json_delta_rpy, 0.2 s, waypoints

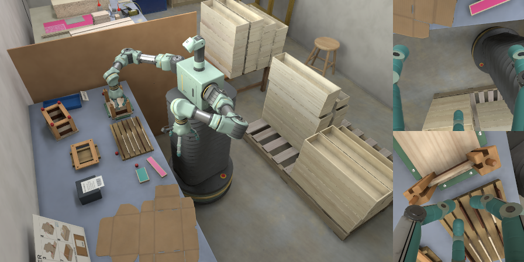R 460 -324 129, -3 0 -100, -41 91 2, 29, tips 0 -14 146, 23 13 146, -23 13 146. L 382 354 319, 0 0 -100, 24 -97 0, 142, tips 0 82 147, 71 -41 147, -71 -41 147. Base. Camera 911 1228 1444, -40 -57 -72, -82 58 0

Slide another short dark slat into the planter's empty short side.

{"right": {"position": {"x": 16.3, "y": 47.7, "z": -30.7}, "rotation": {"roll": 0.3, "pitch": -0.9, "yaw": 26.9}, "thumb": {"thumb_x": 0.0, "thumb_y": 0.1, "thumb_z": 0.0}, "index": {"index_x": -0.1, "index_y": -0.1, "index_z": 0.1}, "middle": {"middle_x": 0.0, "middle_y": -0.2, "middle_z": 0.0}}, "left": {"position": {"x": 0.2, "y": -0.2, "z": 0.2}, "rotation": {"roll": 0.0, "pitch": -0.3, "yaw": -0.4}}, "base": {"forward": 0.2, "left": 0.4, "turn_left": 0.0}}
